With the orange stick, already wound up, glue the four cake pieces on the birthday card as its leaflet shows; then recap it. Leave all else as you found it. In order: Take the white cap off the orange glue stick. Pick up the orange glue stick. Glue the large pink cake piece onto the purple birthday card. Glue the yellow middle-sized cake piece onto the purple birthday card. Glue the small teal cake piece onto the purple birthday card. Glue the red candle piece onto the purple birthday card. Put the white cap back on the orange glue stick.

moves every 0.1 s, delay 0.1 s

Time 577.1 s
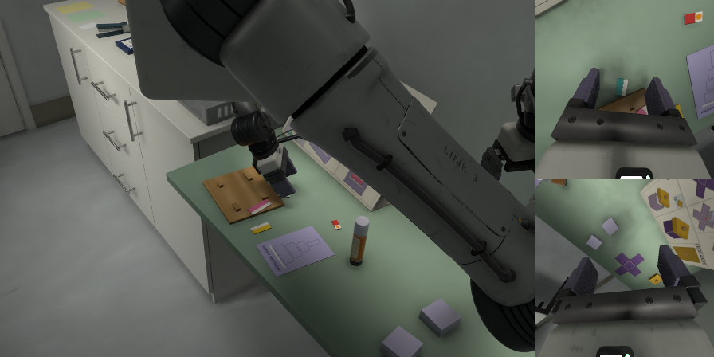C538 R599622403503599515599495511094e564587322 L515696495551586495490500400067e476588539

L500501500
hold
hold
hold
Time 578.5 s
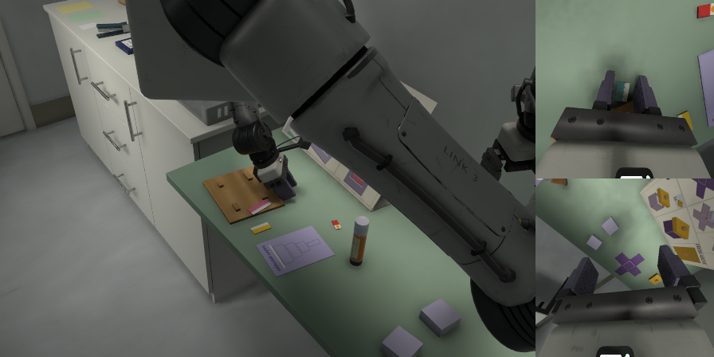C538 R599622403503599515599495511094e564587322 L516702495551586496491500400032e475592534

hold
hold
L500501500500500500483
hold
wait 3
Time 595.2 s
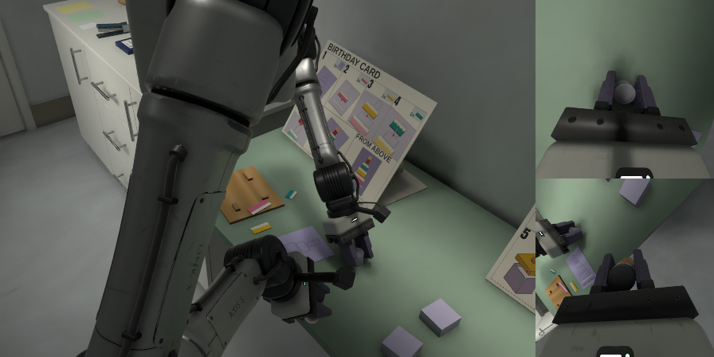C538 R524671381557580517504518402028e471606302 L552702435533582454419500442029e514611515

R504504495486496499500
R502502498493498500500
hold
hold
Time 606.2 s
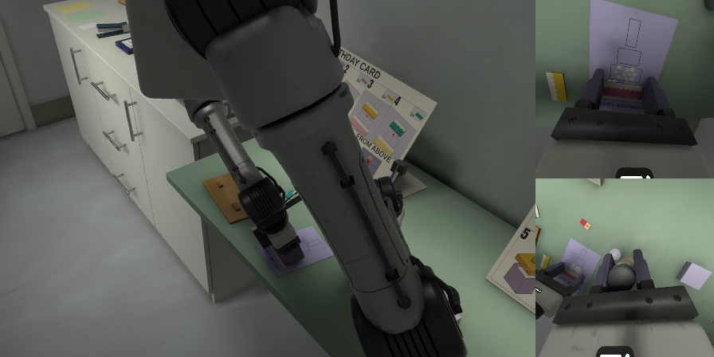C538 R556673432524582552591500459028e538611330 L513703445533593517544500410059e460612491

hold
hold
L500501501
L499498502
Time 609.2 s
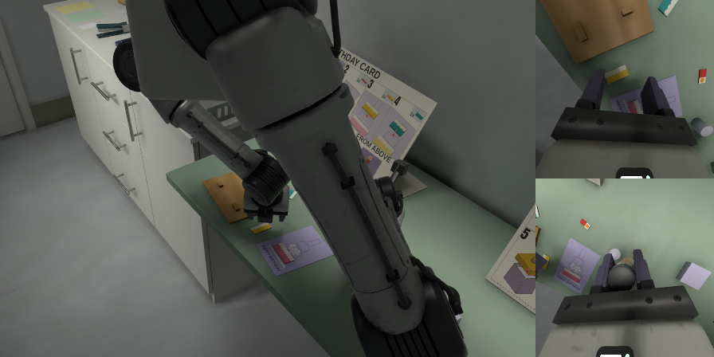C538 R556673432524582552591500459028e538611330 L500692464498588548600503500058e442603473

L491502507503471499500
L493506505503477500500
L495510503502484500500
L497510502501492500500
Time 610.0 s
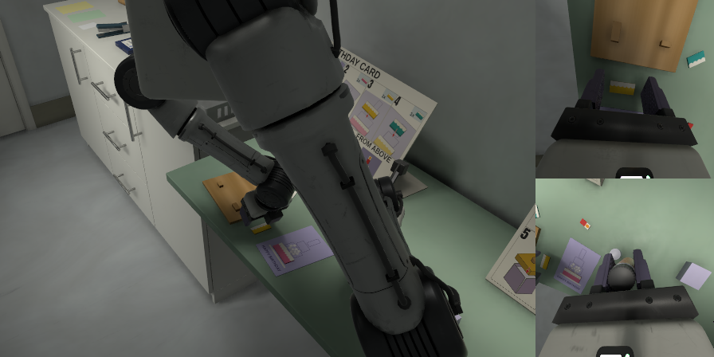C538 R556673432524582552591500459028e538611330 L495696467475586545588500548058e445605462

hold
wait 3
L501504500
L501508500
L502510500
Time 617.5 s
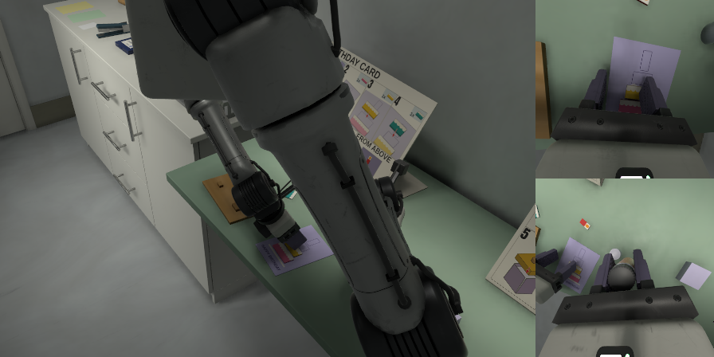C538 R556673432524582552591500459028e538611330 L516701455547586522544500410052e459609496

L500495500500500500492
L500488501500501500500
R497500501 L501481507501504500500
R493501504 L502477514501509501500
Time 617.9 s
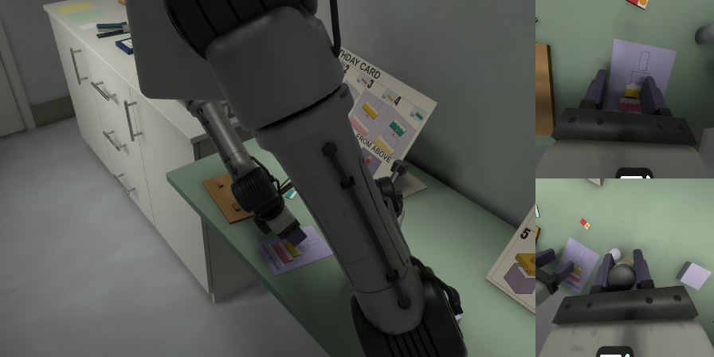C538 R556673432524582552591500459028e538611330 L516698455547586522542500409052e458608497

R482503512 L503482526500519500500
R470505520 L504491538500527500500
R458506528 L504497546500531500500
R452507530 L505499548500534500500
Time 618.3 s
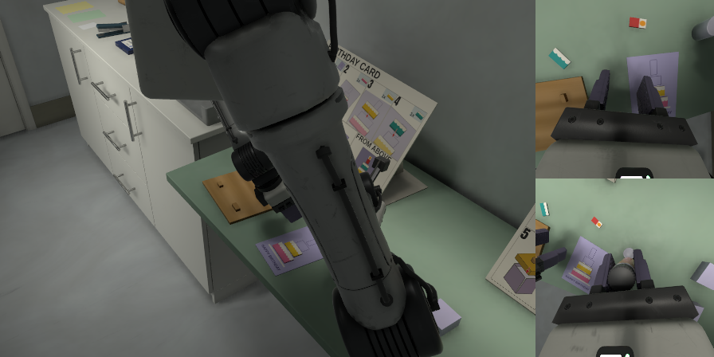C538 R546674438524582552591500459028e533614333 L517691468551586507512501401044e461601516

R451509530e465516528 L504501547500534500500
R454511528 L504502545500532500500
R465514520 L502506535499525500500
R479517512 L502511524499518500500
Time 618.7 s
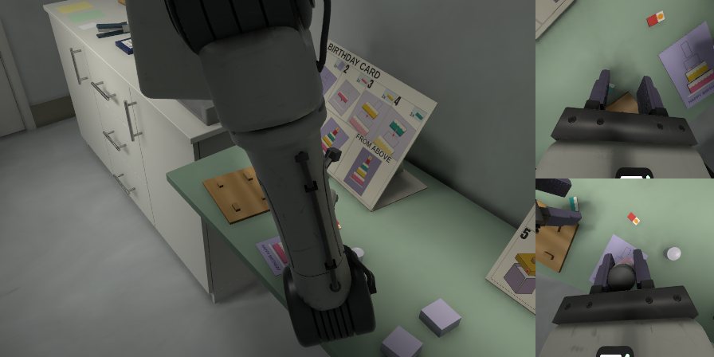C538 R525679451524582552591500459028e519621346 L519692488548586482464501407044e475587538

R491516504 L501512511500510500500
R498511501 L500510504
R500506500
hold
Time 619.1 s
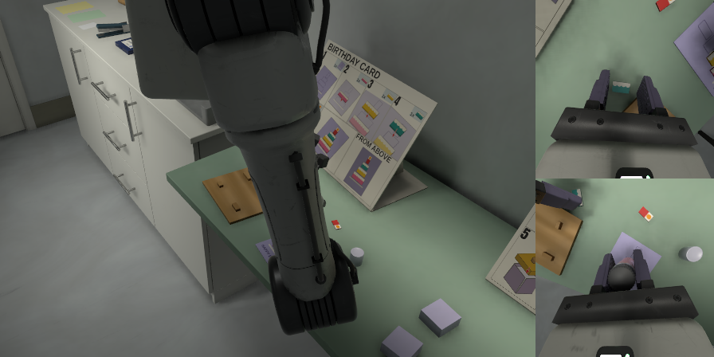C538 R522685453524582552591500459028e515622351 L519697493545586475452500412044e477587540

L500500500
hold
R500500499
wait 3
R500505501 L500504501
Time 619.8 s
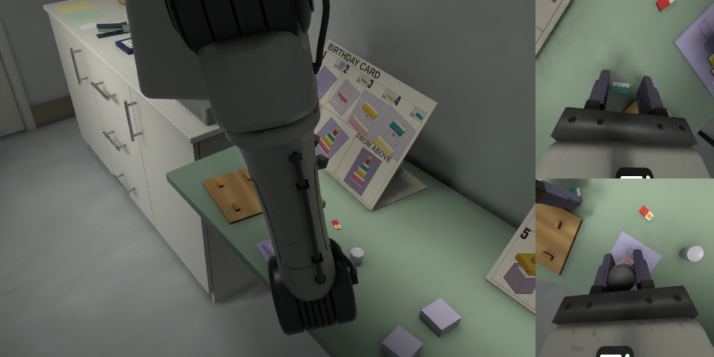C538 R522685453524582552591500459028e515622351 L519697493545586476452500412044e477587540

R499509501 L500508501
R499508501 L500511501
R500506500 L500512501
R501503498 L500510500
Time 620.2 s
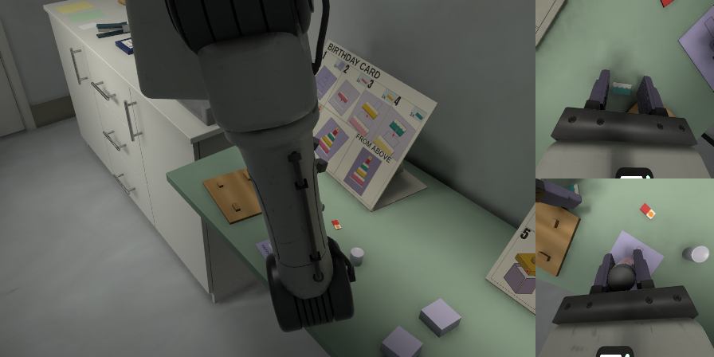C538 R522688453524582552591500459028e514622352 L519700493545586476453500412044e476590537

R502502496 L499507500
R503502495500501500500
R503502494
hold
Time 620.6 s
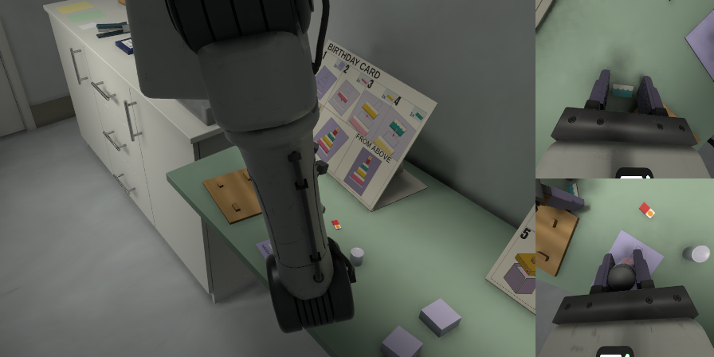C538 R522688452524581553591501458028e514622351 L519702493546586475452500412044e475591535

hold
hold
L500501500500499500482
hold
hold
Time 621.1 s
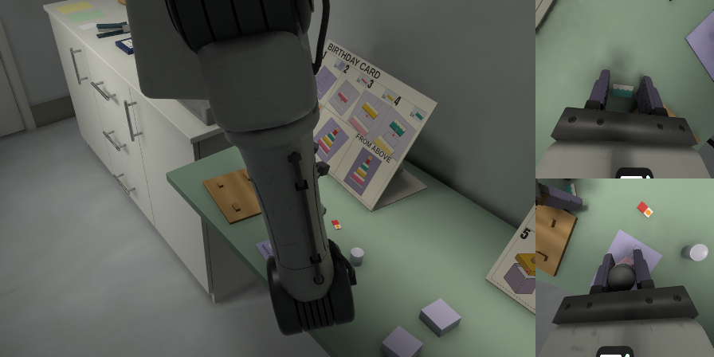C538 R522688452524581553591500458028e514622351 L519702493546586476453500412044e475591535

hold
hold
hold
hold
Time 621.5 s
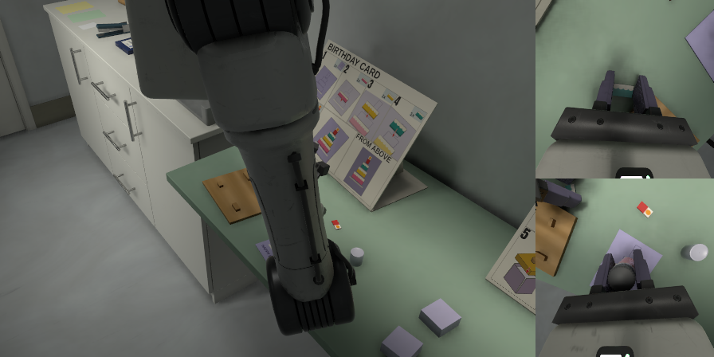C538 R522688452524581553591500458028e514622351 L519702493546586476453500412031e475591535

hold
R501501498 L501499500500500500493
R501499499500500499500 L501494500500500500504
R502497500502500496500 L501485500
R503495503505500491500 L500477500
R504497505505500488500 L499477500500499500500
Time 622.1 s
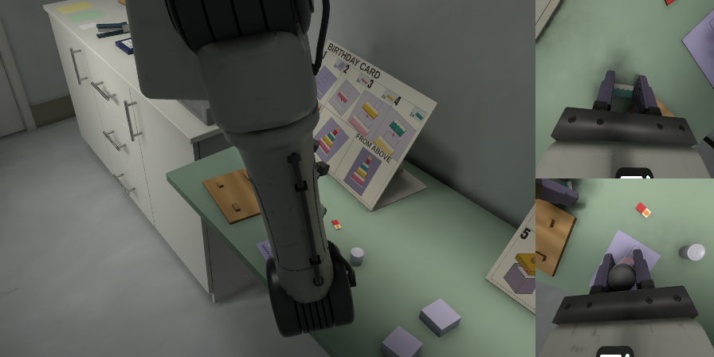C538 R523687452528579555591497458028e512622350 L519698493546586476453500412031e477586540

R503500504505500489500 L499483500500496500500
R503502504504500492500 L500490499500494500500
R504503502 L501496498500493500500
R507501503 L501499499500492500500
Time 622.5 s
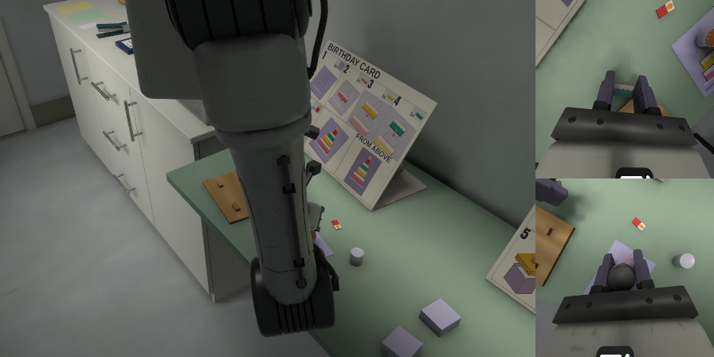C538 R524687453538571559590487458028e508623350 L519692493547586479458500409031e477583542

R510501504 L501500499500492500500
R510500504 L501501499500492500500
R508499504 L501500500500492500500
R506494502 L500500499500492500500
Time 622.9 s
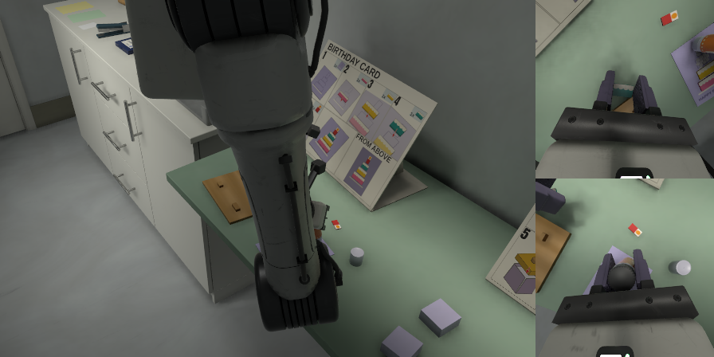C538 R528688455538571559590487458028e510623352 L520691493549586484469500405031e475584541

R503485501 L500500499500492500500
R501479493 L500500498500492500500
R499478481500500501500 L500500499500492500500
R497482466499500503500e503497462 L501500499500492500500
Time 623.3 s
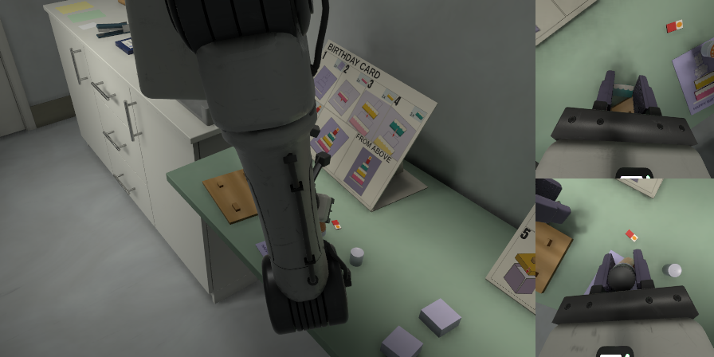C538 R530682455538571559590487458028e513622350 L520691493550586490481500402031e473586539

R497489453498500504500e501494453 L501501499500492500500
R496494445498500504500 L501501495500491500500
R496496442498500504500 L501500488500490500500
R495497441498500504500 L502500475500488500500
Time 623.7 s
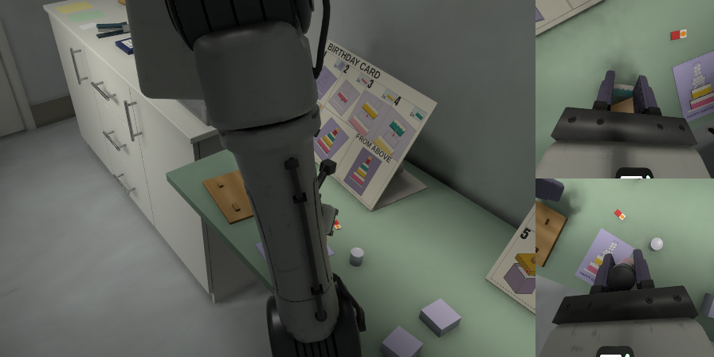C538 R528676436534574558590491458028e514620330 L520691492551586497494500400031e471587537

R496497441498500504500 L505500461500485500500
R496497441498500504500 L506500449500483500500
R496497441498500504500 L506500444500482500500
R496497443498500504500 L505501445500482500500
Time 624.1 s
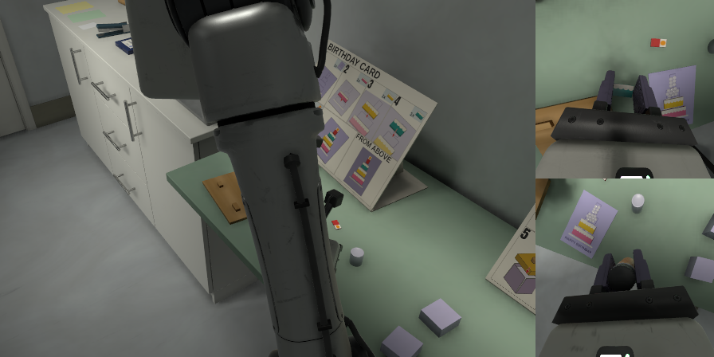C538 R526674410530578555591495458028e514611307 L522691476551586508516500401031e466597524

R496497447498500504500 L506503449500483500500
R497498456498500503500 L505508459500486500500e493521448
R498499469499500502500 L503514474500491500500
R498499484500500502500 L501515488
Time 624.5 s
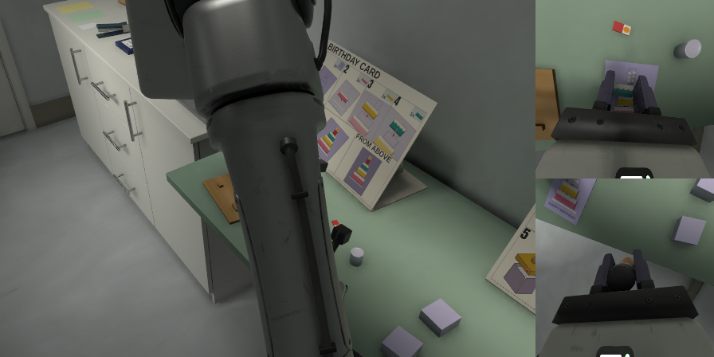C538 R524673386525581553591499458028e512598289 L524693454547586520540500408031e462609500

L500512497500499500500
R500500500 L500508500
hold
L500501501
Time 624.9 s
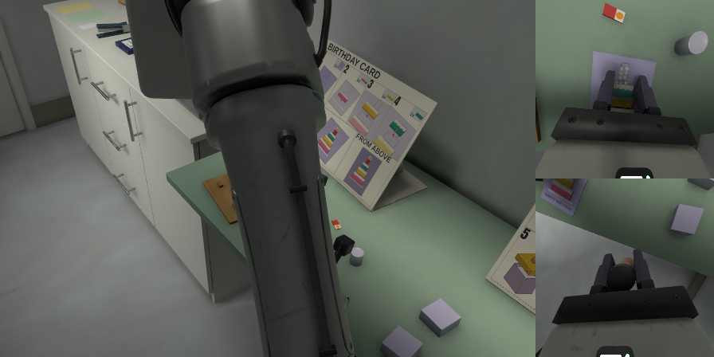C538 R524673382524582553591501458028e512595286 L524699451546586522543500410031e463612494

hold
hold
hold
hold
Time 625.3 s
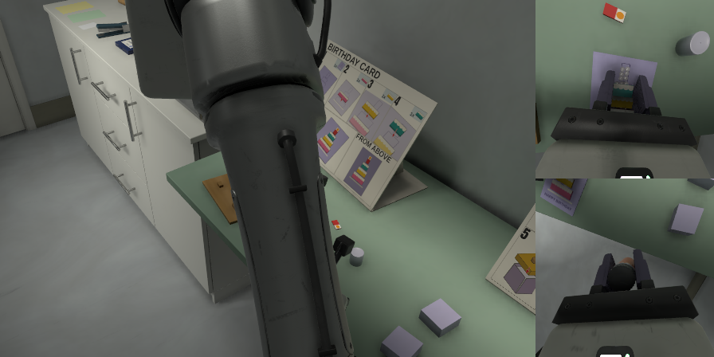C538 R524673382524582553591501458028e512595286 L524699451546586522543500410031e463612494

hold
L499502500
L499503499500499500500
L500504499
L500505500
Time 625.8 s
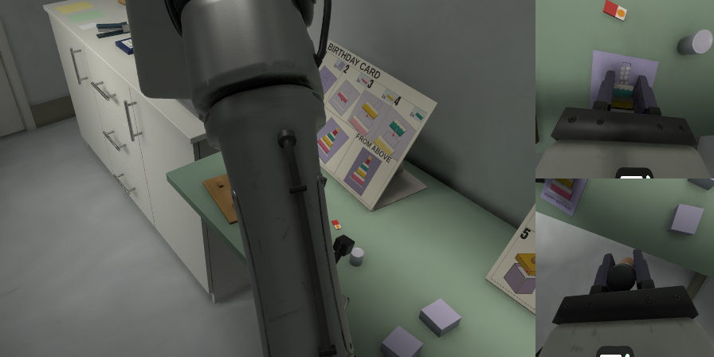C538 R524673382524582553591501458028e512595286 L524700451546586522544500410031e463612493

L500506501
L500506500
L500504499
hold
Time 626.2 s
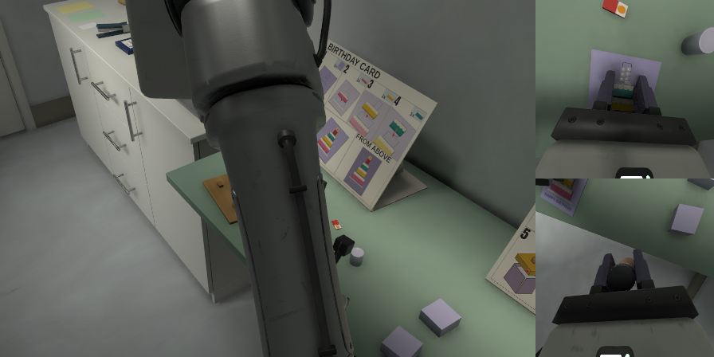C538 R524673382524582553591501458028e512595286 L524702451546586523544500410031e464613492

hold
L500502500500500500510
L500502500500500500507
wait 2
L500501500
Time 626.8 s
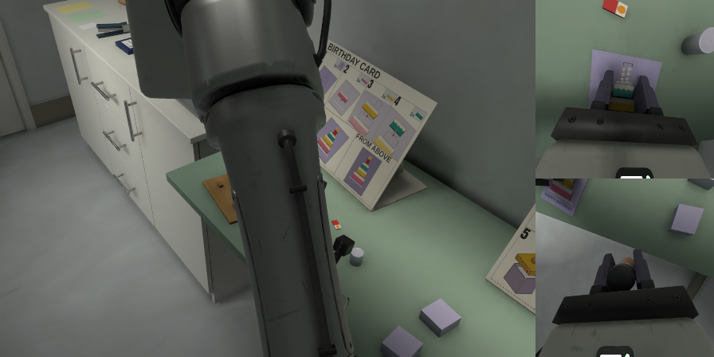C538 R524673382524582553591501458028e512595286 L524702451546586523544500410040e464613492

L499498500
L499495502
L497494509
L494496515
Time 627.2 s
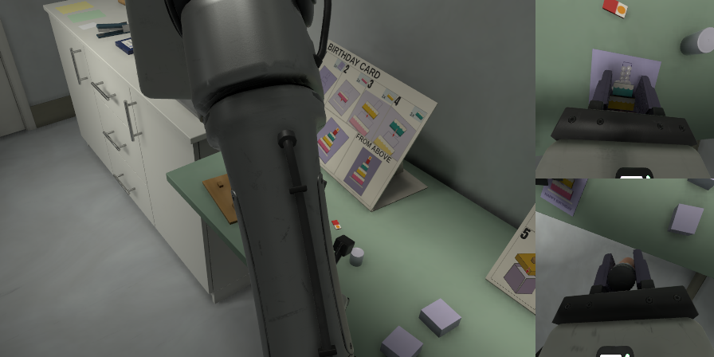C538 R524673382524582553591501458028e512595286 L524701451546586523544500410038e464613493

L495501514500501500500
L497505508
L499505503
L500503500
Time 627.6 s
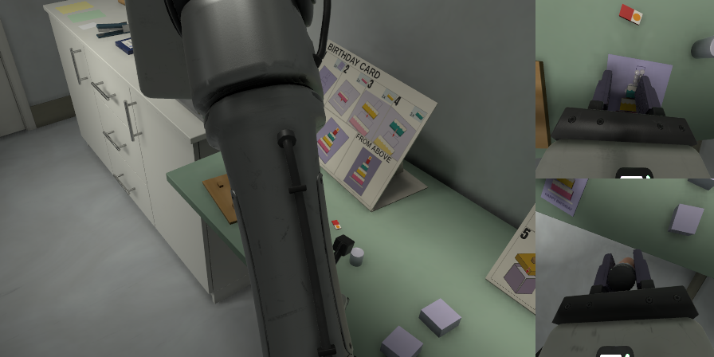C538 R524673382524582553591501458028e512595286 L522701456546586522543500410038e463611497

hold
hold
hold
L500495500501500500488
L500488500
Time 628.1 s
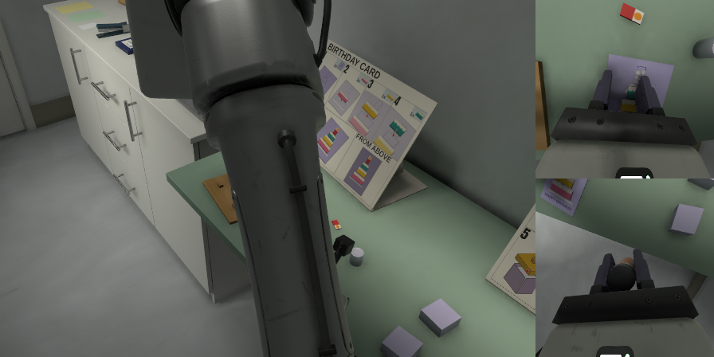C538 R524673382524582553591501458028e512595286 L522701456546586522543500410038e463611497

L502480500500504500500
L505477502500510500500
L510483504500519500500
L513491504500527500500
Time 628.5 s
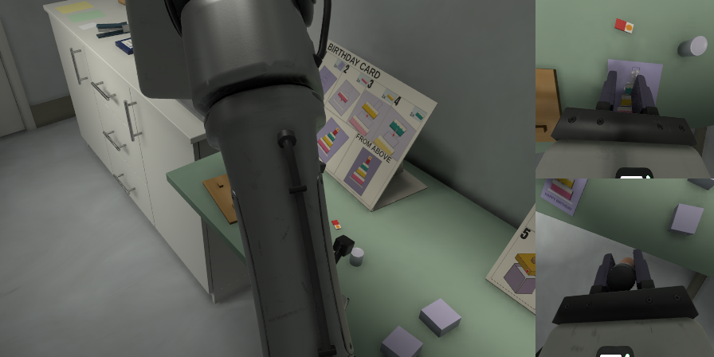C538 R524673382524582553591501458028e512595286 L524692457549586515528500404026e463607506

L516496504500532499500
L516499504500534500500
L515500504500535500500
L515500504500535500500
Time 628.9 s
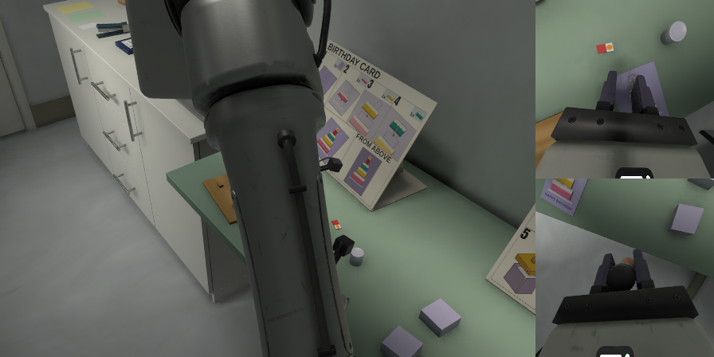C538 R524673382524582553591501458028e512595286 L530691458551586493485501401026e474605519

L515501504499535500500
L515501504499535501500
L514500505500535501500
L513500505500535500500
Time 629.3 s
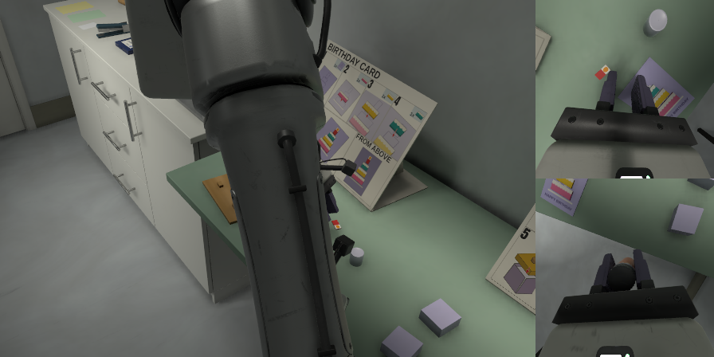C538 R524673382524581553591500458028e512595286 L536691460540586468437500422026e493599532

L512501505500534500500
L512502505500531501500
L510506505500525501500
L508510504500519500500
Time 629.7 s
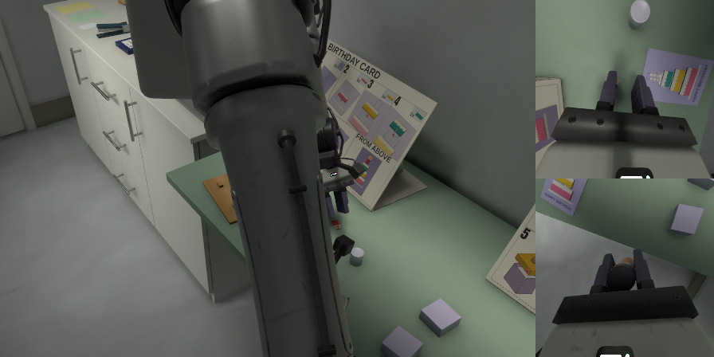C538 R524673382524581553591500458028e512595286 L541692462521586453408500461026e517592537

L503512502500511500500
L501510501500504501500
L500506500
hold
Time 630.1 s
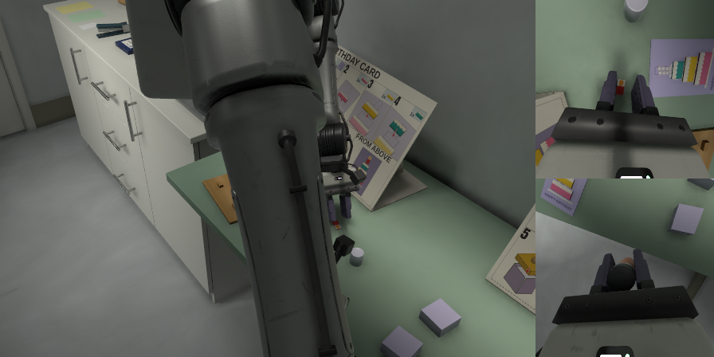C538 R524673382524582553591501458028e512595286 L543697463513586451404500474026e528591534

R500500500 L500500500500500500500
hold
hold
hold
hold
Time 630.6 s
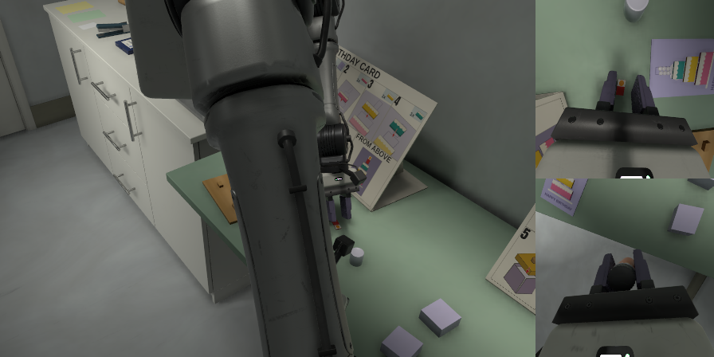C538 R524673382524582553591501458028e512595286 L543697463513586451403500474026e528591534

L500504500
L501507501
L501510501
L500511501
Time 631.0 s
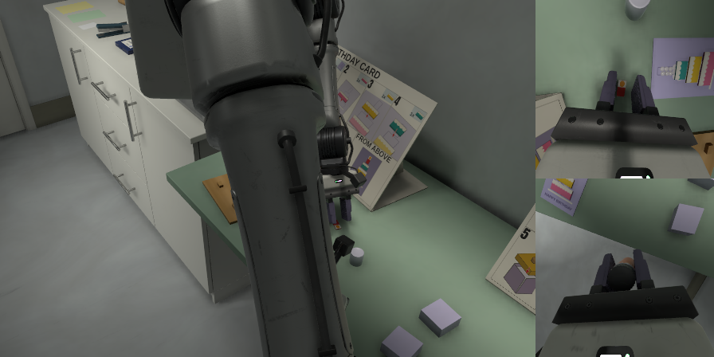C538 R524673382524582553591501458028e512595286 L543699464513586451404500474026e528593533

L500510500
L500507500
L501503500
hold
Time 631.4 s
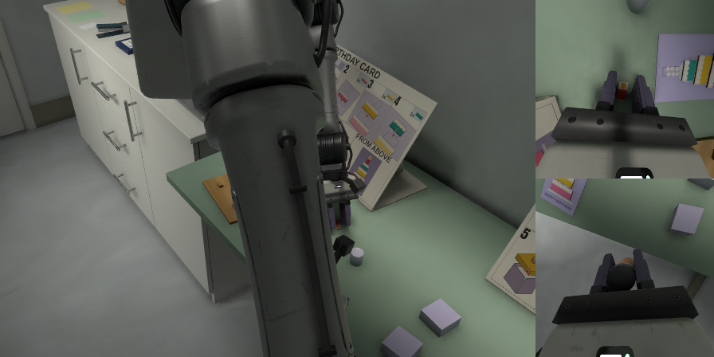C538 R524673382524582553591501458028e512595286 L543702464513586451404500474026e528595531

L500500500
hold
L500500500500501500483
hold
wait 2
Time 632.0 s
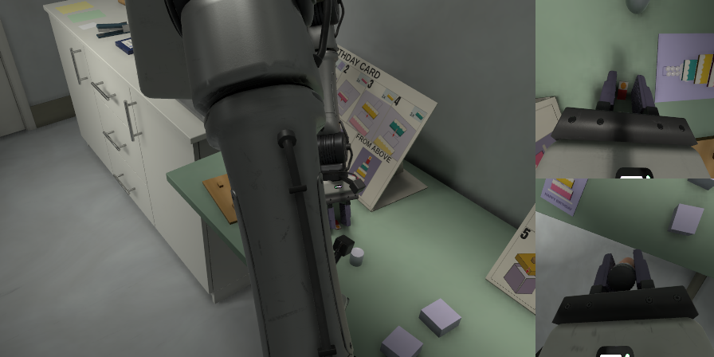C538 R524673382524582553591501458028e512595286 L543702464513586450403500475024e528595531

hold
hold
L500499500
L500495500500500500495
L500490500500499500500
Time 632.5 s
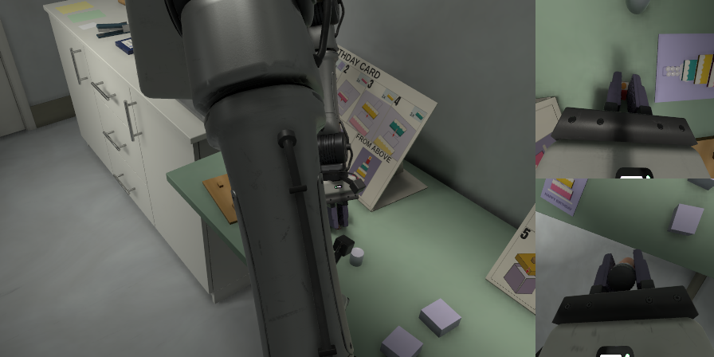C538 R524673382524582553591501458028e512595286 L543702464513586450403500475013e528594531

L500482500500498500500
L499477499500496500500
L497480497500489500500
L495487495499480500500
